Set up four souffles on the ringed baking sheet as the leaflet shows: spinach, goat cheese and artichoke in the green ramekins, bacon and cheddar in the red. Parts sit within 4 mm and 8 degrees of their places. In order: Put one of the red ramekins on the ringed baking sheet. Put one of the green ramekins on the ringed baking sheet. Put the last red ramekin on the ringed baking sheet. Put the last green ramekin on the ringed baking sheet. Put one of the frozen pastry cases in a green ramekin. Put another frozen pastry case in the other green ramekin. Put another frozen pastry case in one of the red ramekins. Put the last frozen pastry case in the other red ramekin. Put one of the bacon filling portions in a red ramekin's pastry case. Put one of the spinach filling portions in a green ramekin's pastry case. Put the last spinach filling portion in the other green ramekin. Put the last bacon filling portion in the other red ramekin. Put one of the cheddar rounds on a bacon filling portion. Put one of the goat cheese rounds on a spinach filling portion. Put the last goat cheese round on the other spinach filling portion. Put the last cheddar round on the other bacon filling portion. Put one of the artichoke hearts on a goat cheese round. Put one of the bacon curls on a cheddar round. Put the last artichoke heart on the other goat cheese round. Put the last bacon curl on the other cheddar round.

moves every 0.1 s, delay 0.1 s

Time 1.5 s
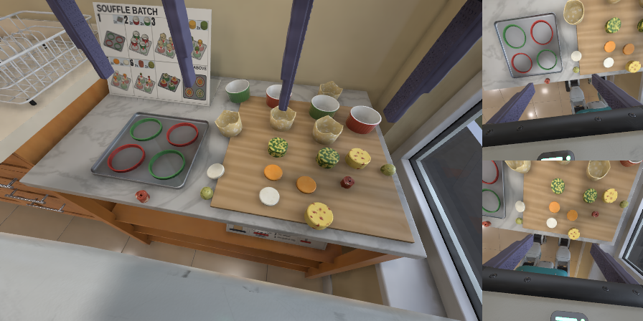C554 R536542303500600500599500484128e599508282 L467541321500600500599500484128e404507299 E510554

hold
R499492500501500500500e499490496
R497479499504500499500e498474489
R495465498506500499500e494459481
R494455498508500499500e491451473
R493449499509500499500e487450468
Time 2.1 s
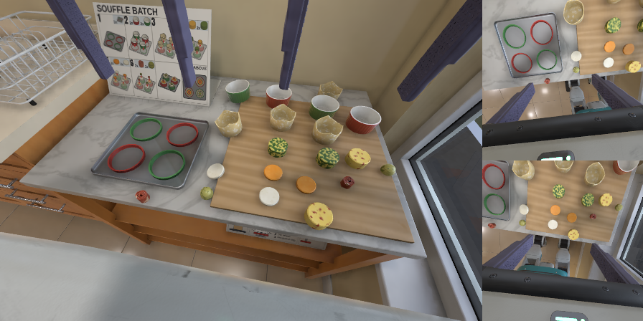C554 R534528302502600508599500484128e597492274 L467541321500600500599500484128e404507299 E510554

R493447498509500499500e484453466
R493448498509500498500e481457464
R493448498509500498500e478463465
R493448498509500499500e476472473
R493449499509500499500e476480480
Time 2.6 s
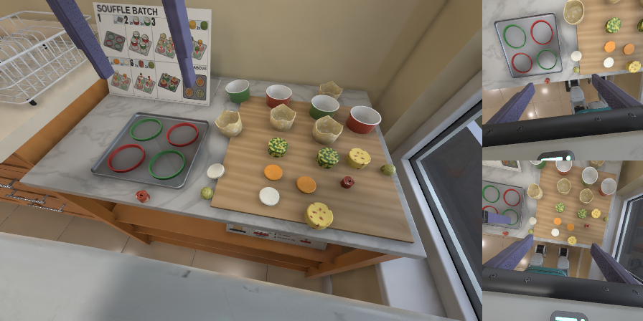C554 R530499301504597524599500484128e586471256 L467541321500600500599500484128e404507299 E510554

R494457500508500499500e477484483
R496467500507500499500e481486482
R498481500504500499500e488491487
R499493500
R500499501
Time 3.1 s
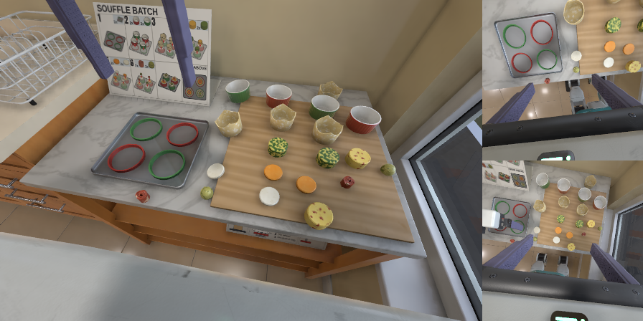C554 R528484301505594533599500484128e577465249 L467541321500600500599500484128e404507299 E510554

hold
hold
B500500496
B500500487
B500500473
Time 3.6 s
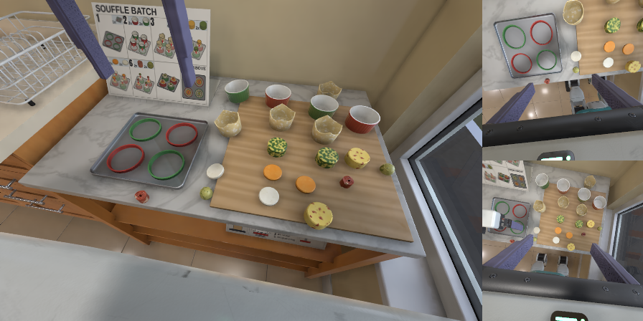C554 R528484301506594534599500484128e578465249 L467541321500600500599500484128e404507299 E510554

L501500500 B500500460
R502500499 B500500449
L501500500 B500500440
L501500500 B500500433
B500500428
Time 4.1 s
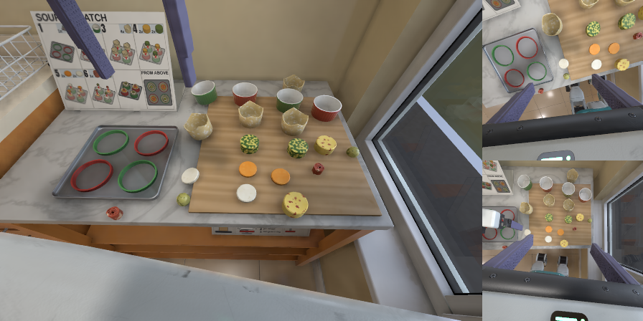C554 R528484301505594534599500484128e578465249 L467541321500600500599500484128e404507299 E510554

B500500426
B500500426
B500500429
B500500434
B500500442
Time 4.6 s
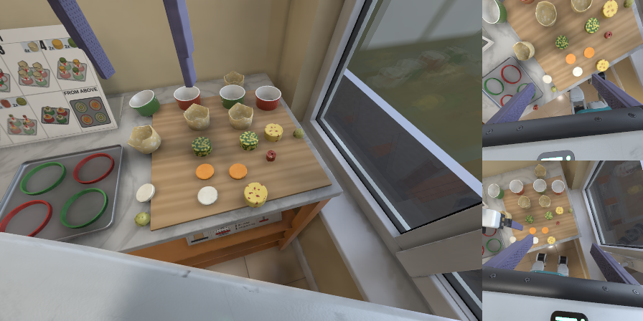C554 R528484301505594534599500484128e578465249 L467541321500600500599500484128e404507299 E510554

B500500452
B500500463
R499500500 B500500476
L499500500 B500500489
hold
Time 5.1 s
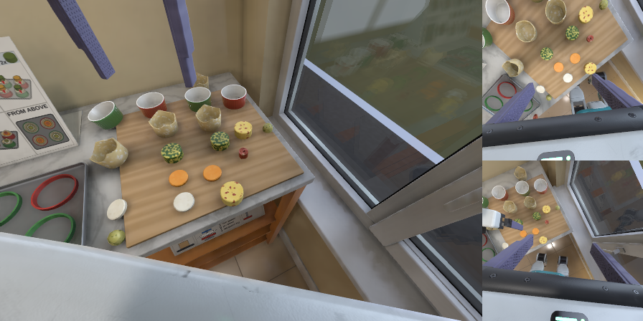C554 R528484301505594534599500484128e578465249 L467541321500600500599500484128e404507299 E510554

hold
hold
R500500500 L500500500
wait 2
E505498
E524491
E547482
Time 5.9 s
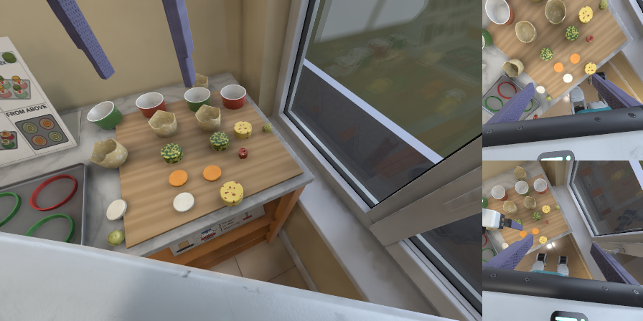C553 R529484300506594533598500483128e578465248 L468541321500600500598500483128e404508300 E510554

E561477
E553480
hold
hold
hold
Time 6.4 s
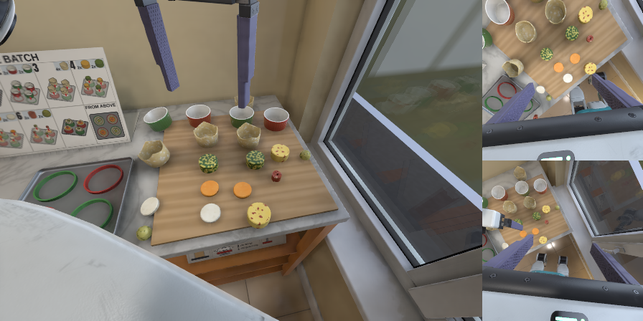C548 R545485291514594531591500459128e579466228 L491543326500600500591500459128e424509321 E525548

hold
hold
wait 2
L497506510501496500484e494499498
L494513521502491499500e487498495
L491520531503487498500e483497492
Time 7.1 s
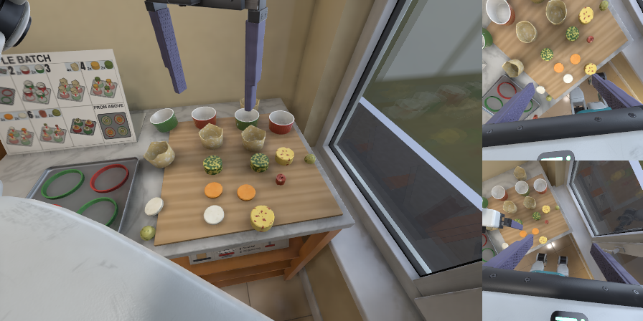C548 R545486290514594531591500458128e579467228 L491545329500600501593500462128e422509321 E525548

L490524538504485499500e484495491
L489525541504484499500e488501495
L488524541505483499500
L487525541505483499500
L488526541505483499500
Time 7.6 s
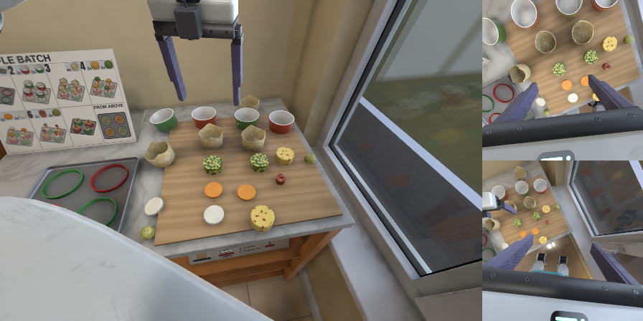C548 R545485290514594531591500458128e579466228 L485558350501600508600500491112e416511319 E525548

L488526541505483500500
L488525541505483501500
L488525541505483501500
L488526541505484501500
L488525541505484501500
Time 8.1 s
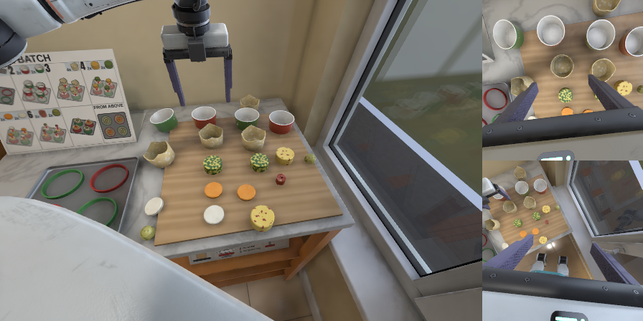C548 R545485291514594531591500458128e579466228 L478572372496599515597500523112e419517322 E525548

L488525540505483501500
L488525540505483501500
L488525540504483502500
L488526540504484502500
L489526537505485502500
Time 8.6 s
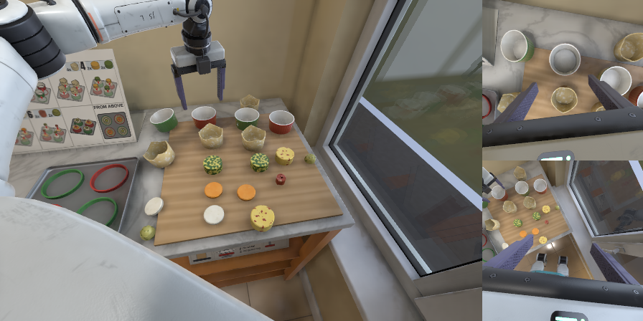C548 R545485290514594531591500458128e579466227 L470586394487597519585501553112e429523327 E525548

L492523527504489502500
L496518517502493501500
L499510508
L500503502501499500500
hold
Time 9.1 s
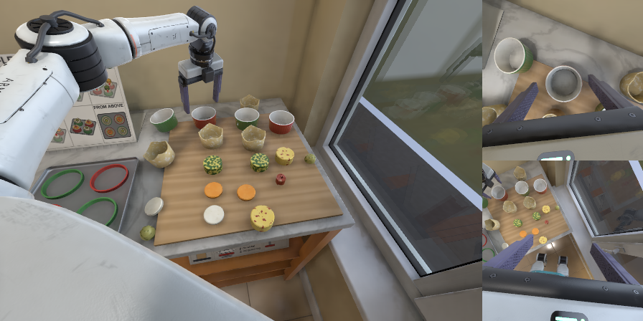C548 R545485291514594531591500458128e579466227 L467595405482596520576500565112e437527329 E525548

hold
L501510500500500500494
L501520500
L500524500
L500522500500501500476
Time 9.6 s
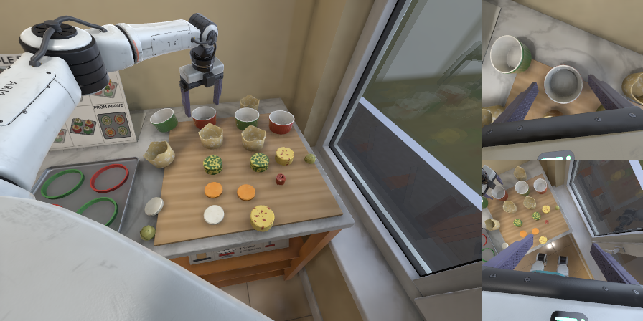C548 R545485291514594531591500458128e579466228 L467601405482596521576500565106e437530329 E525548

L500518500
L500516500500500500500
L500517500
hold
hold
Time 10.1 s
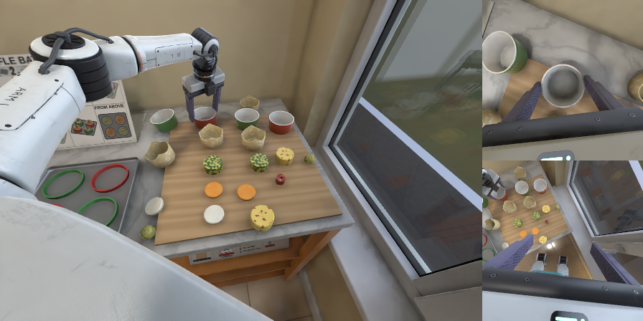C548 R545485290514594531591500458128e579467228 L467605406482596522576500565094e436532330 E525548

hold
L500497499
L499483499
L499464500
L498455498500499500500
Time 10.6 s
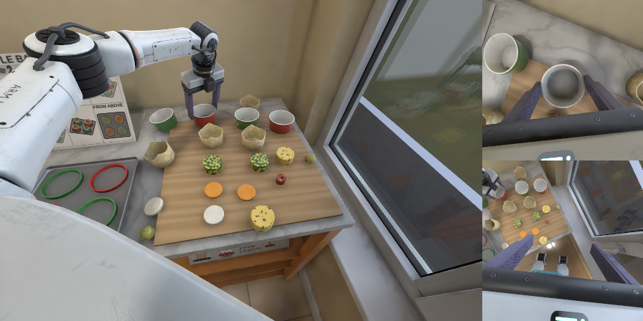C548 R545485291514594531591500458128e579466227 L467598405482596521576500565094e436529329 E525548

L488460490500495500500
L475471481500490500500
L463484473500486500500
L457494467499483500500
L455499464499482500500
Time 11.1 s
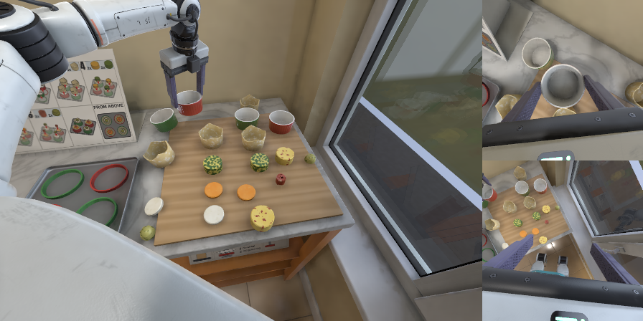C548 R545485290514594531591500458128e579466228 L452585394478596518562499579094e419522324 E525548

L455500464499482500500
L455501464499482500500e460502478
L455500464499482500500e463502476
L456500464499482500500
L456500464499482500500
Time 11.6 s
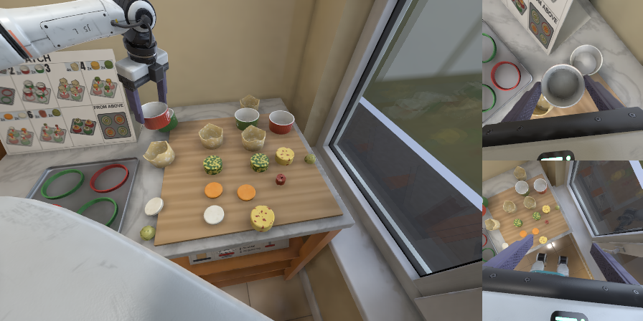C548 R545485291514594531591500458128e579466228 L428584374474596510532499595094e397525311 E525548

L456500463499482500500
L457501461499482500500
L459500461499482500500
L460500460499482500500
L461500459499481500500
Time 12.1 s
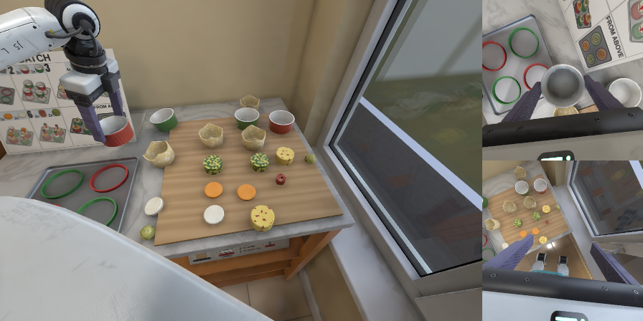C548 R545485291514594531591500458128e579466228 L405585353474596500499500600094e381534293 E525548

L464500459499482501500
Re500499500 L473500466499486501500e486508471
L481500474499490500500e489499477
L485500478499491500500e491497480
L486499479500491500500e493498481
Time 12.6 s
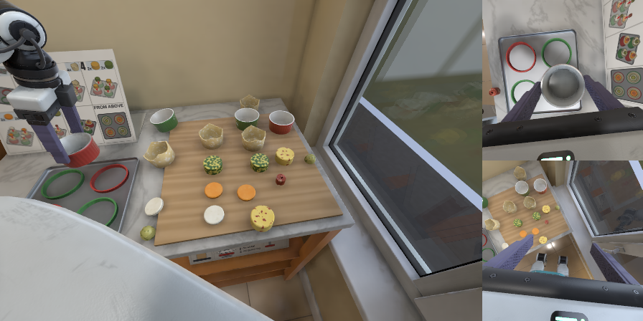C548 R545486291514594531591500458128e579466227 L392585336474596493474500597094e374538277 E525548

L483499471499490500500e491499472
L479499459499486500500e490496461
Re501500500 L478500450500483500500e492490450
L480500447500483500500e496482446
L483505450499484500500e500476445
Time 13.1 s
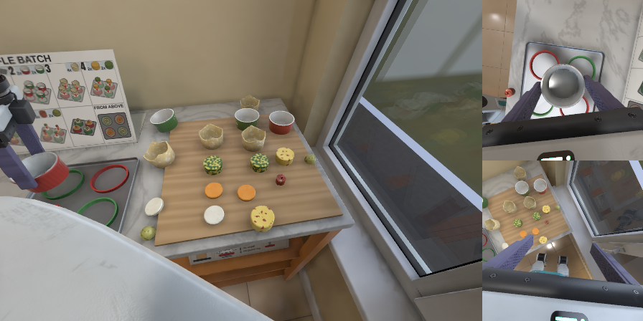C548 R545486290514594531591500458128e579467228 L381585314477596487450500587094e370534254 E525548

L484513454499485499500e506470449
L488519466500489500500e508472462
L494522482500495500500e506482482
L498517494
L500508499
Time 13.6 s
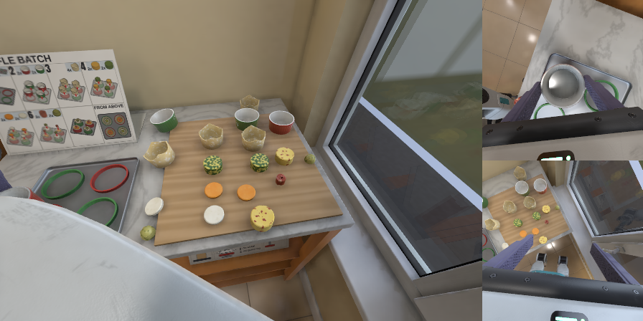C548 R545485291514594531591500458128e579467228 L376594299480596483437501577094e373522237 E525548

L500501500500499500500
hold
L500499500500500500500
L500506501
L500515501500500501500
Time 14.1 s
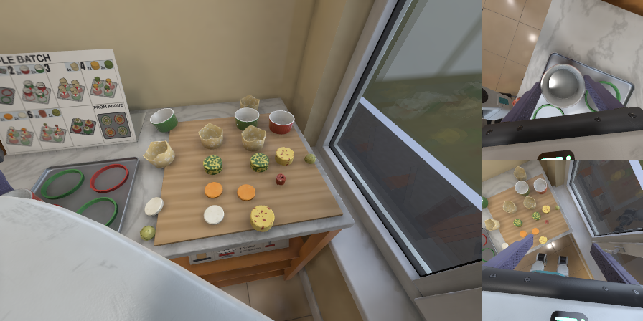C548 R545485291514594531591500458128e579467228 L376596299480596483436501577094e372522238 E525548

L500521501
L500521500
L500517500
L501512500500500500514
L500507500500500500508
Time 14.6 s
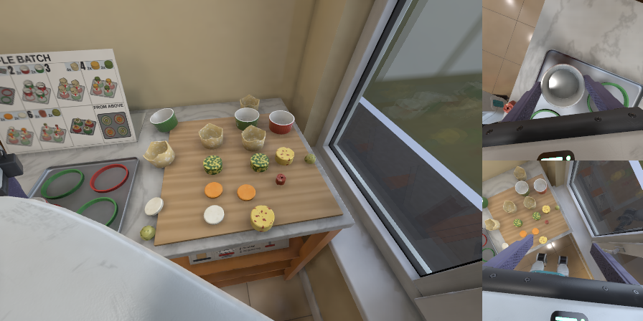C548 R545485290514594531591500458128e579467228 L376606299479596482436500577094e372523240 E525548

L500503500
hold
hold
hold
hold
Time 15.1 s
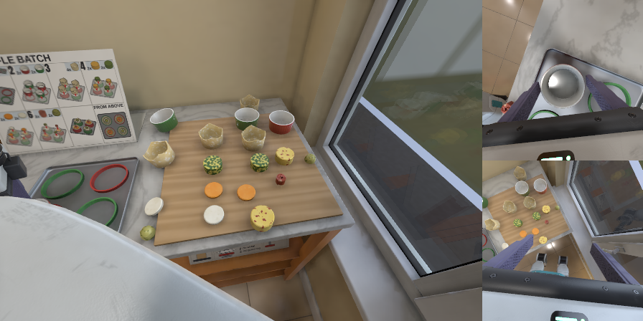C548 R545485291514594531591500458128e579467228 L376607299479596482436500577102e372523240 E525548

hold
L500486500e500502495
L501471501500500500510e501500495
L506464505e500498500
L514465510501499499500e500494509
L528477521502498497500e499490523
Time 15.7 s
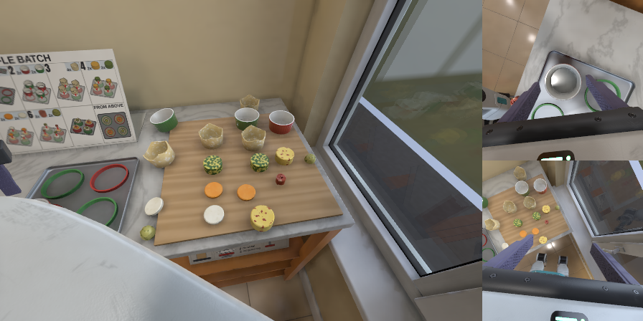C548 R545485290514594531591500458128e579467228 L379593301480596483436499576112e372522240 E525548

L540491530502498496500e496498535
L545499534503498496500e496509542
L545500535503497496500e498512544
L545500534504497496500e501515545
L546501534504497495500
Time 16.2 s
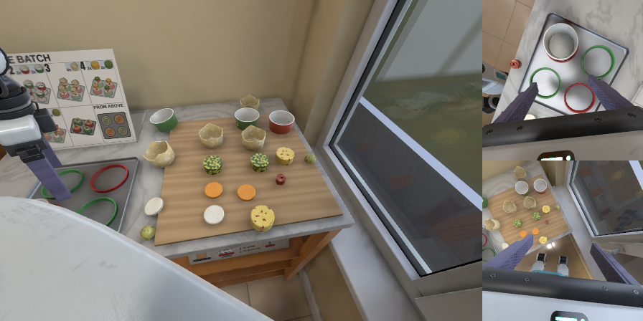C548 R545485290514594531591500458128e579467228 L402590319487598488432500573112e371525263 E525548

L546501535504498495500
L545500535504498496500
L545500534504497496500
L545500534504497496500
L545500535505498496500
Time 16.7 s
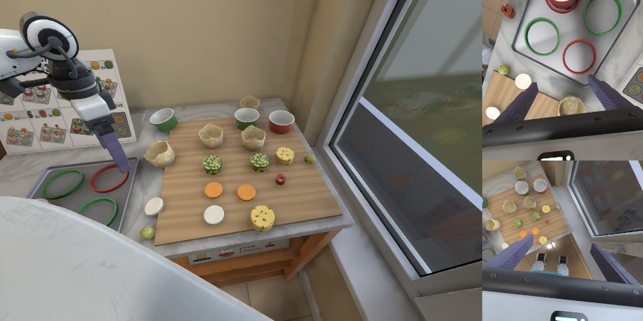C548 R545485290514594531591500458128e579467228 L427590338495600494428500570112e379535289 E525548

L545500535505498496500
L545500534505498496500e527512537
L545500535505497496500e529509534
L544500535505497496500e530508531
L544501534504498496500
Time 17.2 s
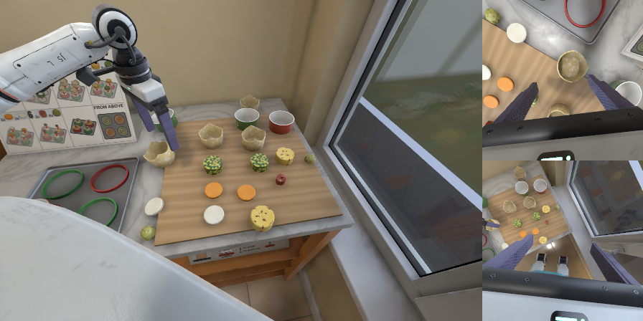C548 R545486291514594531591500458128e579467228 L452590357502600502425500566112e394542309 E525548

L545500535505498496500
L545500535505497496500
L544500535505497497500
L544500535505498497500
L545500535506498496500
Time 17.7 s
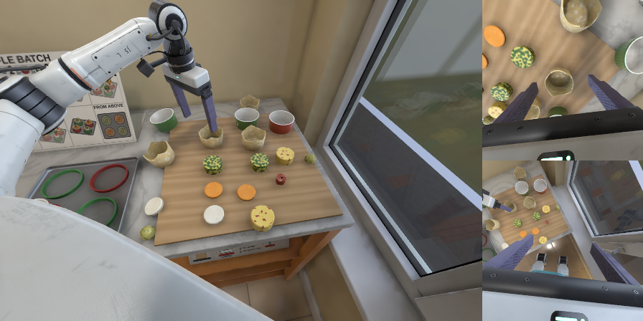C548 R545485290514594531591500458128e579466228 L476590376508599509422500562112e416545323 E525548

L544500535506497496500
L544500535506497497500
L544500536506498497500
L544501536506498496500
L541504533505498496500
